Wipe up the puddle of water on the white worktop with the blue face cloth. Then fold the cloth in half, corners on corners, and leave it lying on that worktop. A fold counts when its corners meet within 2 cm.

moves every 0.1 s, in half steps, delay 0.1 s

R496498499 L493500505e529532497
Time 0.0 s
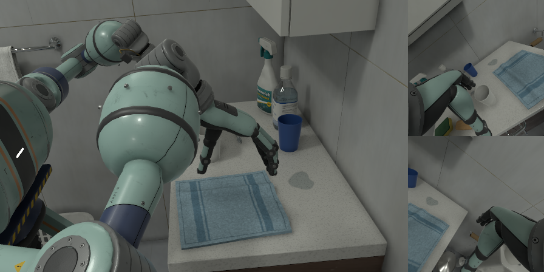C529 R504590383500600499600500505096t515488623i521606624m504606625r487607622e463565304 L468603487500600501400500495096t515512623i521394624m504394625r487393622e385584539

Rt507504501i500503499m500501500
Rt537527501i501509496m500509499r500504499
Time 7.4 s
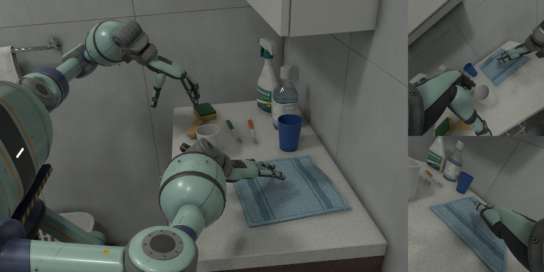C529 R509648435509598515589485543029t556604574i527645595m504650606r482644597e471597336 L468603487500600501400500495096t515512623i521394624m504394625r487393622e386584539

R429540466
R450554476
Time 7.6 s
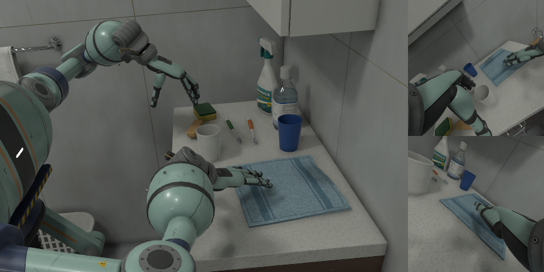C529 R501651430509598515589486543029t556604574i527645595m504650606r482644597e471598331 L468603487500600501400500495096t515512623i521394624m504394625r487393622e386584539

R470552488
R485540495
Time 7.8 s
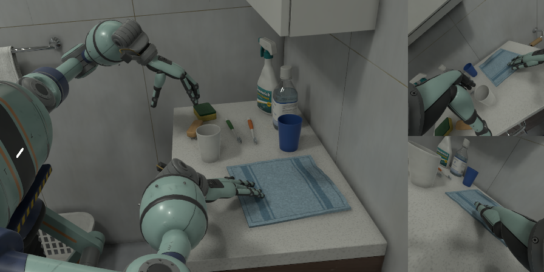C529 R497657428508599515589486543029t556604574i527645595m504650606r482644597e469602328 L468603487500600501400500495096t515512623i521394624m504394625r487393622e386584539

R487522493
R476514487m500503497
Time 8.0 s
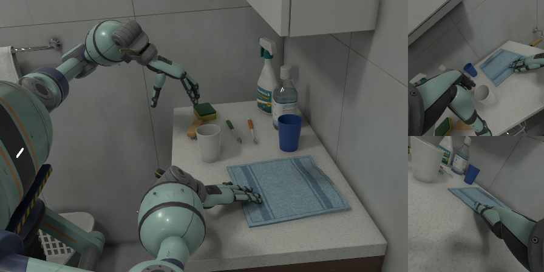C529 R496660428509598515589485543030t556604574i527645595m504653603r482645597e469605328 L468603487500600501400500495096t515512623i521394624m504394625r487393622e386584539

R459508478m500502497
R441504468m499501497
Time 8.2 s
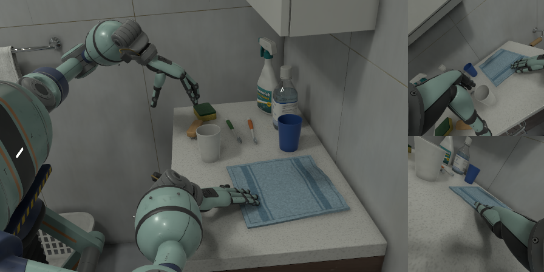C529 R493660427509598515589485543031t556604574i527645595m505655600r483646596e468606327 L468603487500600501400500495096t515512623i521394624m504394625r487393622e386584539

R432504462m499500498r500499502
R428504462m499500498r500498503
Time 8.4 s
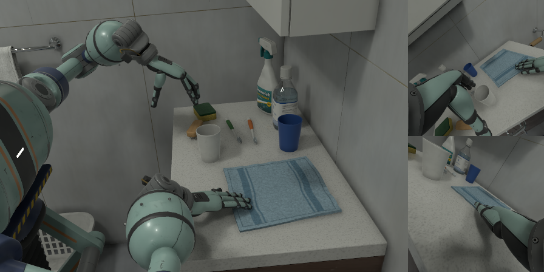C529 R487660423509598515589485543031t556604574i527645595m505656600r483646596e468607324 L468603487499600501400500495096t515512623i521394624m504394625r487393622e386584539

R430504462m499500498
R435504465m500500498r500497504
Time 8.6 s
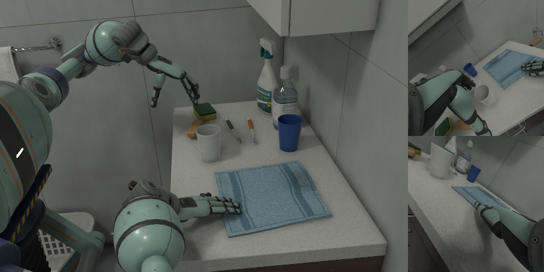C529 R480661419509598516589485543031t556604574i527645595m504656599r483646596e467608320 L468603487500600501400500495096t515512623i521394624m504394625r487393622e386584539

R444504471m500500497
R454504477m500501496
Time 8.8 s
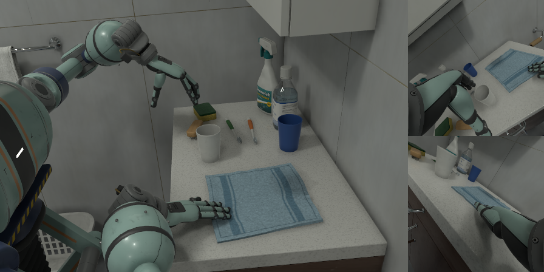C529 R474660416509598516589485543031t556604574i527645595m504656599r483646596e466609318 L468603487500600501400500495096t515512623i521394624m504394625r487393622e386584539

R469490484m500501496
R485468491m500499499r499496504
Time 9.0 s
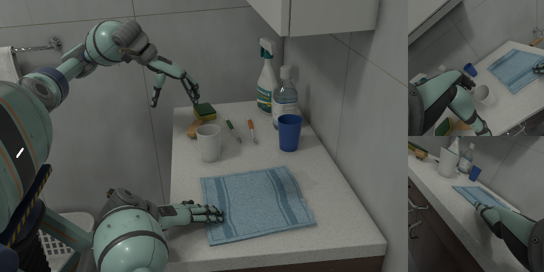C529 R470661413509598515589485543032t556604574i527645595m504656596r483647595e465610316 L468603487500600501400500495096t515512623i521394624m504394625r487393622e386584539

R501440496m500499502
R511416494m500499504r500500499
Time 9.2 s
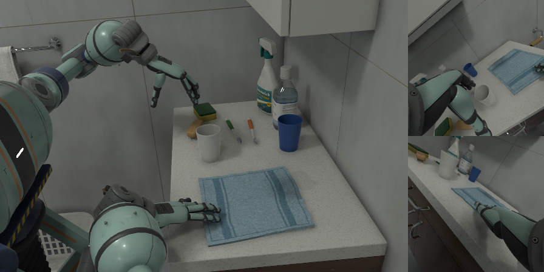C529 R469656413508599515589486543031t556604574i527645595m504656596r482643600e465608316 L468603487500600501400500495096t515512623i521394624m504394625r487393622e386584539

R522408490m500498505r500502498
R529410487m500497505
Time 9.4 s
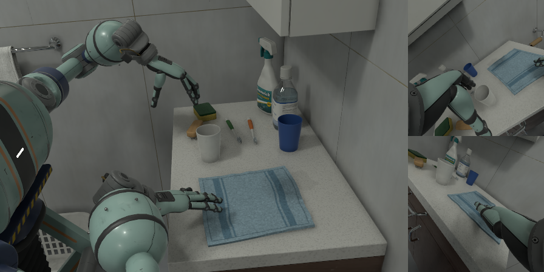C529 R471647412508599515589486543032t556604574i527645595m504656598r482643599e467603315 L468603487500600501400500495096t515512623i521394624m504394625r487393622e386584539

R531422486
R529436487m500499501
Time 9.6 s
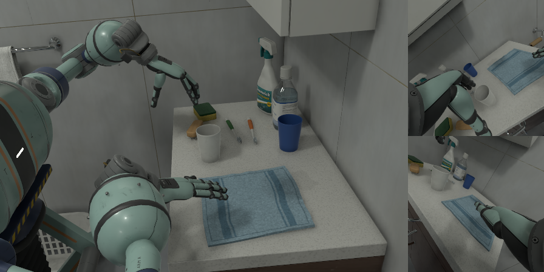C529 R475638410508599515589486543030t556604574i527645595m504654601r482645597e467596313 L468603487500600501400500495096t515512623i521394624m504394625r487393622e386584539

R520458492
hold
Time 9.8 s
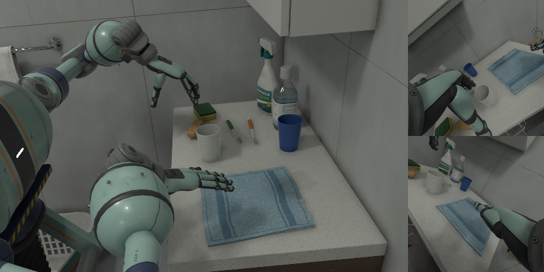C529 R478632409508599515589486543030t556604574i527645595m504653602r482645598e467591311 L468603487500600501400500495096t515512623i521394624m504394625r487393622e386584539

hold
R498500500
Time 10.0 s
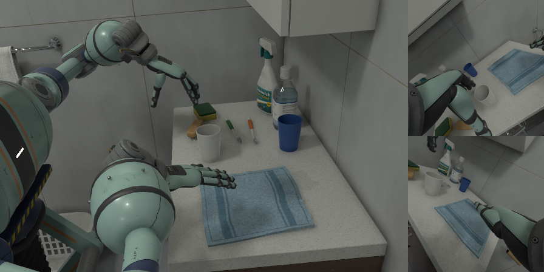C529 R479631409508599515589487543030t556604574i527645595m504653602r482645598e467589310 L468603487500600501400500495096t515512623i521394624m504394625r487393622e386584539

hold
hold
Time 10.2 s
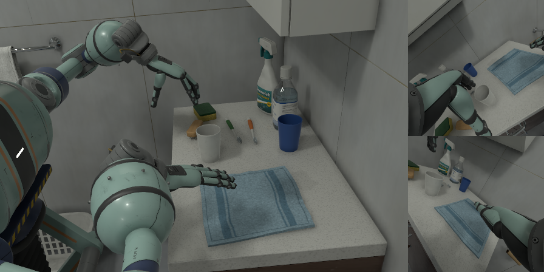C529 R479631409508599515589487543030t556604574i527645595m504653602r482645598e467589310 L468603487500600501400500495096t515512623i521394624m504394625r487393622e386584539

hold
hold
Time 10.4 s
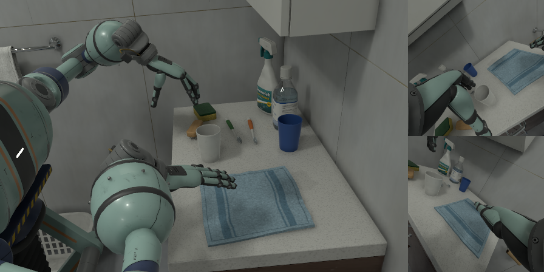C529 R479631409508599515589487543030t556604574i527645595m504653602r482645598e467589310 L468603487500600501400500495096t515512623i521394624m504394625r487393622e386584539

hold
Rt512490505i499494506m500497503r500499501
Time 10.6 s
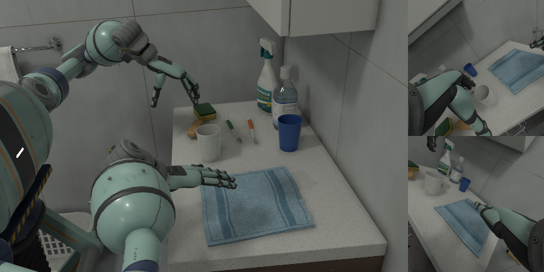C529 R479631409508599515589486543030t556604574i527645595m504653602r482645598e467589310 L468603487500600501400500495096t515512623i521394624m504394625r487393622e386584539

Rt523464522i497483517m500486512r501493507
Rt511435540i496474522m500471519r503483514
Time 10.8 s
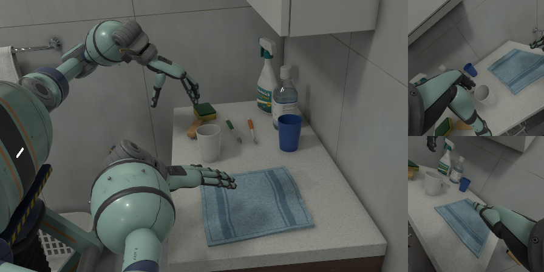C529 R479631409508599515589486543032t562599578i526641600m504651604r482644598e467589310 L468603487500600501400500495096t515512623i521394624m504394625r487393622e386584539

Rt475414544i496468521m500468517r504477517
Rt444419529i497477513m500469511r504478513
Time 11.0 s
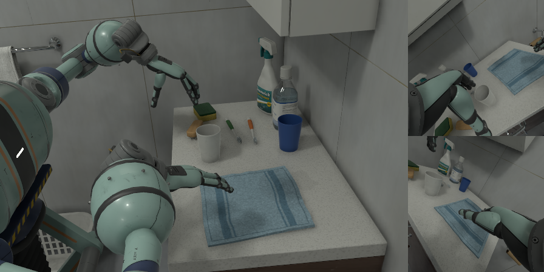C529 R479631409508599515589486543055t576557605i523624615m504631618r484632609e467589310 L468603487500600501400500495096t515512623i521394624m504394625r487393622e386584539

Rr502483508
Rt473474498r501486506
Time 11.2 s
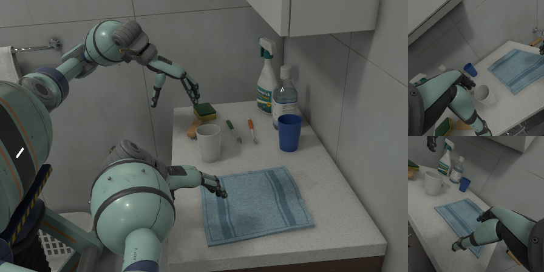C529 R479631409508599515589486543091t536504626i521608623m504612625r487618617e467589310 L468603487500600501400500495096t515512623i521394624m504394625r487393622e386584539

Rt488490497
R498498500t492501500i500498501m500497500r500493502 L496502501t500498501i500502501m500502500r500502500
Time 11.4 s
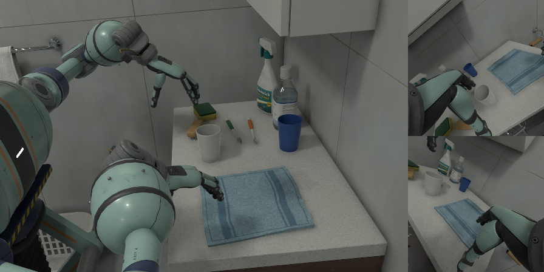C529 R479631409508599515589487543096t522490624i521606624m504607625r487610621e467589310 L468603487500600501400500495096t515512623i521394624m504394625r487393622e386584539

R504492499498506502500t495508501i500495501m500494500r500493500 L510504481498500498500t500495501i500505501m500506500r500506500
R513484496495512503500t498511501i500492501m500491500r500491500 L526510460t500492501i500508501m500509500r500509500
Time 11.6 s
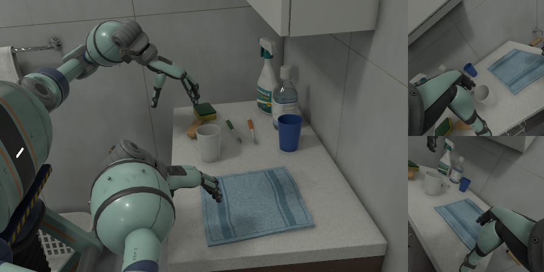C529 R479631409508599515589487543096t516490624i521604625m504605625r487605622e467589310 L469603487500600501400500494096t515511623i521396625m504395625r487395622e386585539

R523482494495516505500t500511501i500491501m500490500r500490500 L542520443500498500500t500490500i500509500m500510500r500510500
R528482491493518505500t500508500i500490500m499489500r500490500 L548528432t500490500i500510500m500510500r500510500e630564450
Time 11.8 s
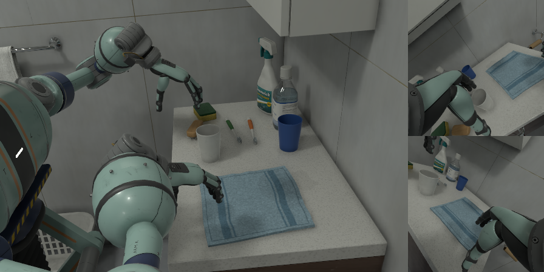C529 R481629408507599512592489538086t515497624i521598626m505599625r487599622e468588311 L472605482500600500400500494088t515505624i521402626m504401625r487401622e396594537

R532486490493520505500i500490500m499489500r500490500 L549536428500498498500t500490500i500510500m500510500r500510500e603542453
R533490488493520505500i500490500m500489500r500490500 L544542431t500490500i500510500m500511500r500510500
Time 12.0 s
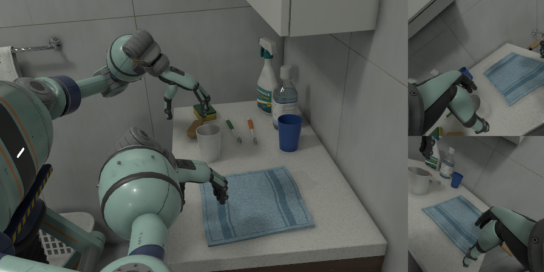C529 R485628407506599509594492532072t515504627i521592626m504592625r487592622e468586312 L478608474500600500400500493075t515498624i521408625m504408625r488408622e409600533

R533496488493520507500t500500498i500490500m500489500r500489500 L541552437498498500500t500489500i500510500m500511500r500511500
R532504490493520507500t500504500i500490500m500489500r500489500e505508515 L537560444498498500500t500489500i500511500m500511500r500511500e545534466
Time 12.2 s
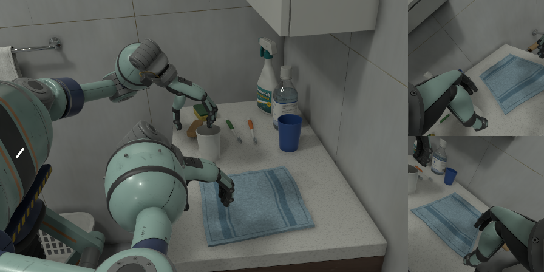C529 R489627405504600507597494525066t515504625i521585626m504585625r487586622e469584314 L483613467500600500400500493062t515492624i521415625m504415625r488414622e417603528

R530512492493518505500t500508500i500490500m500489500r500489500e505514517 L529564455t500489500i500511500m500511500r500511500e536546460
R522516494493516503500t500511500i500495500m500495500r500495500 L521560467500498498500t500495500i500503500m500501500r500505500e525550466
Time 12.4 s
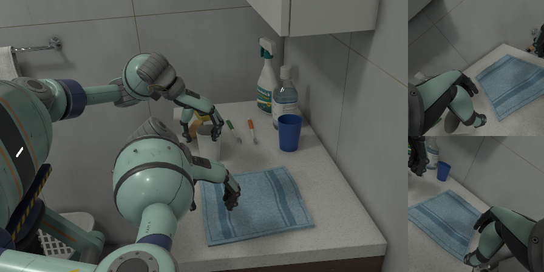C529 R492628404502600504598497518057t515507625i521579626m504578626r487579622e469584315 L488620461500600500400500492048t515485624i521422625m504422625r488421622e422607524

R509518496493512503500t500511500i500495500m500496500r500496500 L508554481t501481496i500510498m500505498r500504500
R502510500496508501500t500501500i500498500m500499500 L503534494t500501500i500502500m500503500
